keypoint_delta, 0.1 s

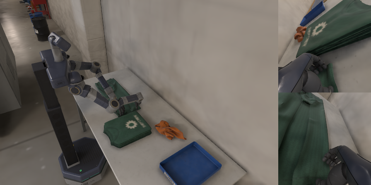R -32 1213 1434, 0 100 1, -10 -1 99, 48, tips 15 15 124, 21 78 125, 4 79 125, -12 76 121, -27 79 110. L -205 1213 1336, 2 100 -1, -78 2 63, 49, tips 15 -15 125, 21 -79 125, 4 -80 125, -13 -77 122, -28 -79 110. Base. Camera 1231, 0 59 81, 100 1 0

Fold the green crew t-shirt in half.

R500503502496499534503500464t503530492i500484498m500491499r500497500l500497500 L499504501524498482474500522t503473493i500514498m500508498r500503500l500503500 B500500500
